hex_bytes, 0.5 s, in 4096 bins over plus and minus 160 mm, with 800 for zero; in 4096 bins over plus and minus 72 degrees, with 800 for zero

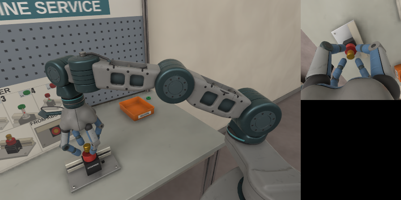R -229 397 441, 0 100 0, 62 -1 78, 46, tips 0 -32 157, 33 0 158, 0 33 158, -33 0 158. Base. Camera 515, -2 47 88, 100 4 0

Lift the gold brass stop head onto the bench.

800800800800800800FFF8008F87A96B480076E8006B776F948800770800800800
